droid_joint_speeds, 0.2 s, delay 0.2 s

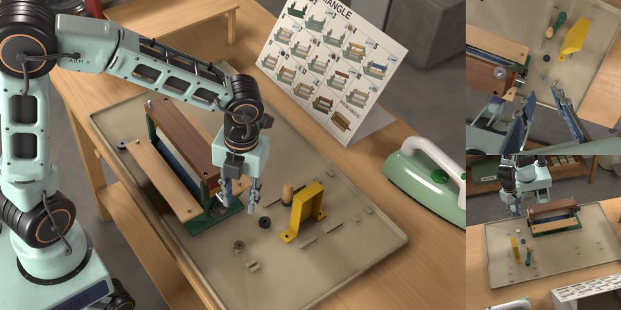R joints -14 8 -37 117 6 57 -61, 391 -134 192, 0 0 -100, 57 -82 0, 40. Torso joints 368. Base. Camera -9 -695 1112, 37 55 -75, 83 -56 0

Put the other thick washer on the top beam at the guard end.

[0.16, 0.17, 0.14, 0.10, 0.13, -0.22, -0.81, 0.71, 0.000, 0.000, 0.000, 0.00]
